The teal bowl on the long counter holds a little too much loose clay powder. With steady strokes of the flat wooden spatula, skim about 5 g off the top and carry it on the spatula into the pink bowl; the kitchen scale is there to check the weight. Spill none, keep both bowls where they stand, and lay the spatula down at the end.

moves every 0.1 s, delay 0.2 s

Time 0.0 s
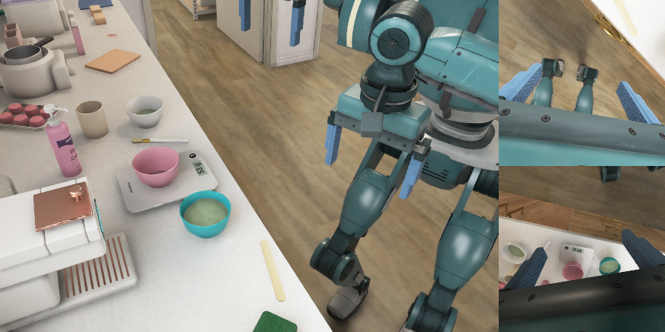C539 R507578445499600500578500437110e515536519 L542600363499600500422500562110e607561331

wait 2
R498500499499502499500
R496501498497505498500
R493502497495509497500e494513504
R490503496494512495500e491518504
R487505495493515493500e489522504
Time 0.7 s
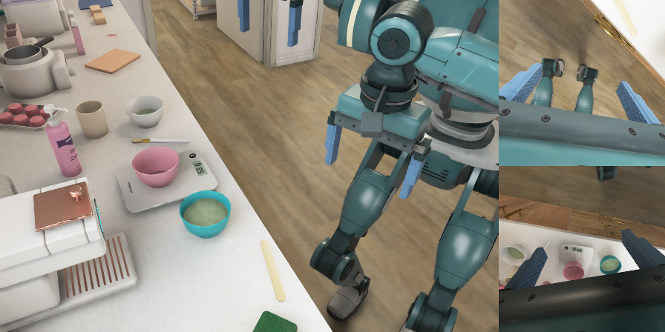C539 R506578444501600497575497433110e515537519 L542600363499600500422500563110e607561331

R485507493492518492500e488525503
R483509490492520490500e485529501
R482512487492522488500e483533498
R481515484493524485500e481535494
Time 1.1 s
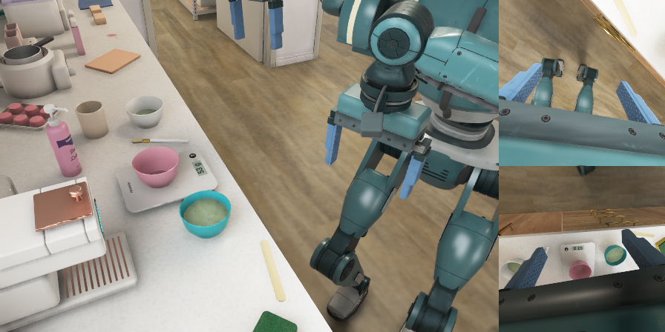C539 R500580442510598484556482419110e511546521 L542600363499600500422500562110e607561331

R481517480494525483500e479539490
R482521475496525482500e478540485
R484524470499525481500
R487526465502524479500e477539472 Le500500501
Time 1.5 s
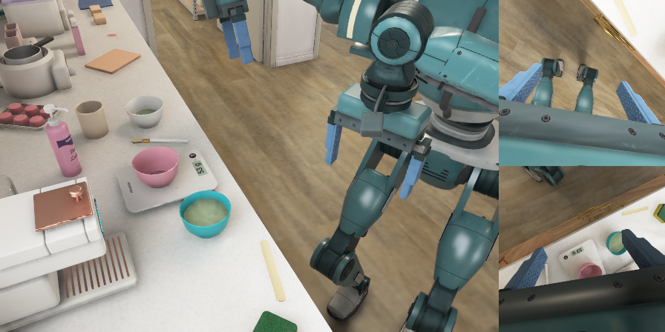C539 R492587435524592469518464408110e503562519 L542600363499600500422500562110e607561330

R492528458505523479500e476536465
R497528452508522480500e478531459
R502529448511520481500e480527454
R508529445513519483500e482521448
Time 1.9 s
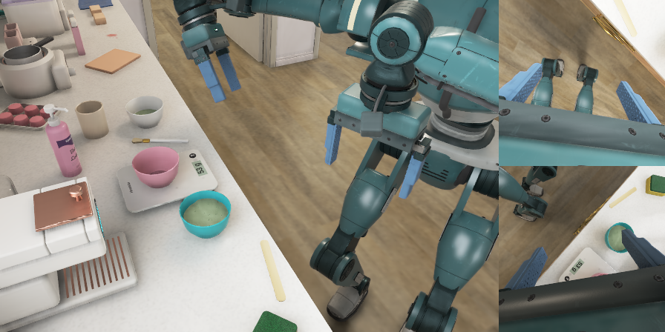C539 R487598419539584462475470408110e493578507 L542600363499600500422500563110e607561331

R513528443516518486500e485515445
R518526443518517489500e489510443
R522524445519516493500e492502441
R524521447520515497500e496495441
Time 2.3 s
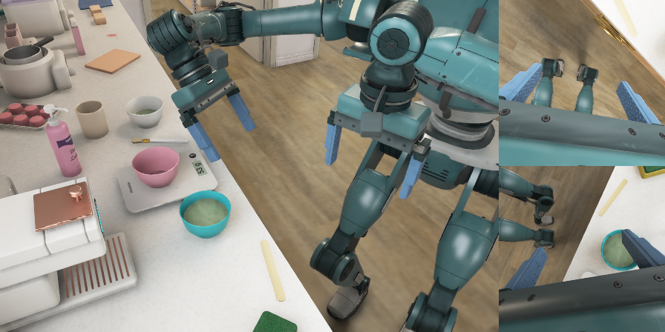C539 R491610395549581467446498416110e485588485 L542600363499600500422500562110e607561331

R524519451520515501500e500491441
R523517455519515505500e504486445
R521515460517515508500e508485447
R518512464515515510500e511482451
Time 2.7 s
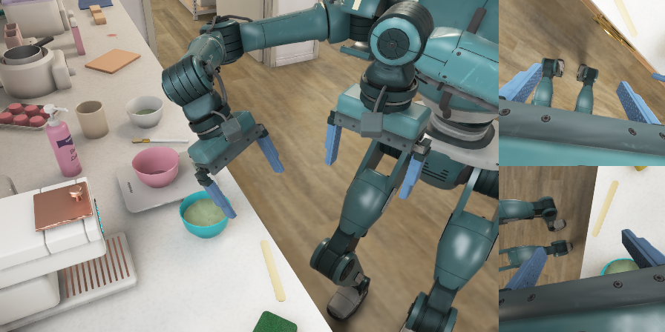C539 R501619373546587482430523433110e483587459 L542600363499600500422500562110e607561331

R515510469513514512500e513480455
R511507473511514514500e514479462
R507504476508513515500e515479467 Le500502500
R504501479506512514500e515480472 Le500501500
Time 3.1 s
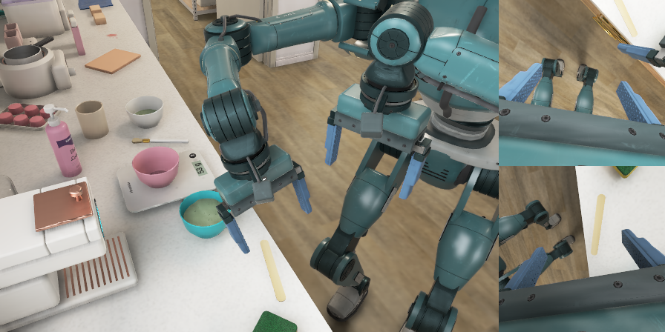C539 R508624358529595494414524455110e488579438 L542600363500600500422500562110e607561330

R502500483504511513500e514482477
R501499486503509511500e513485481
R500499489502507509500e511488486
R499499492501506507500e509490488
